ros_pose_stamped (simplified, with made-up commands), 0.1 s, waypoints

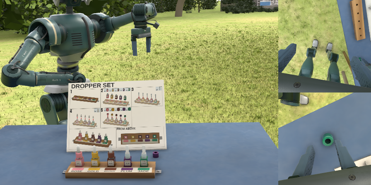R 293 -239 45, 0 0 -100, 94 34 0, 42. L 461 62 350, 0 0 -100, 0 -100 0, 110. Base. Camera 1512 -1433 612, -57 78 -25, 82 58 -4
right_pose: {position: {x: 0.2929, y: -0.2393, z: 0.0452}, orientation: {x: 0.574, y: 0.819, z: 0.000, w: 0.000}}
right_gripper: {position: 0.0417}
left_pose: {position: {x: 0.4606, y: 0.0619, z: 0.3504}, orientation: {x: -1.000, y: 0.000, z: 0.000, w: 0.000}}
left_gripper: {position: 0.1100}
base: {forward: 0.0000, left: 0.0000, turn_left: 0.000}

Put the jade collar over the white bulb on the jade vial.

right_pose: {position: {x: 0.2927, y: -0.2391, z: 0.0441}, orientation: {x: 0.574, y: 0.819, z: 0.002, w: 0.001}}
left_pose: {position: {x: 0.4607, y: 0.0617, z: 0.3500}, orientation: {x: -1.000, y: 0.000, z: 0.000, w: 0.000}}
base: {forward: -0.0005, left: 0.0000, turn_left: 0.000}
